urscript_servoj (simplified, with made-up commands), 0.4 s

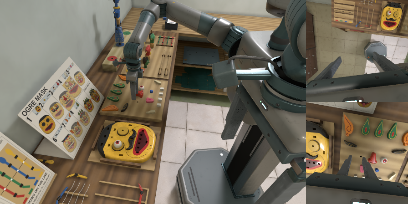R joints 106 43 -117 113 -85 70 -99, 558 -229 75, 0 1 -100, -25 -97 -1, 42. L joints 6 130 20 107 137 -99 27, 376 435 468, 0 0 -100, 0 -100 0, 128. Torso joints 671. Base. Camera 564 604 795, -9 -73 -68, -99 11 2
right: servoj([1.8535, 0.7493, -2.0453, 1.9666, -1.4845, 1.2285, -1.7307])
right: rq_move(172)
left: servoj([0.1124, 2.2664, 0.3553, 1.8709, 2.3874, -1.7354, 0.4638])
left: rq_move(0)
set_torso([0.671])
set_base([0.000, 0.000, 0.0000])

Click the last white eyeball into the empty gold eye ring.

right: servoj([1.8803, 1.0000, -2.1002, 2.0399, -1.5367, 1.2595, -1.8957])
right: rq_move(166)
left: servoj([0.1111, 2.2666, 0.3551, 1.8716, 2.3861, -1.7342, 0.4639])
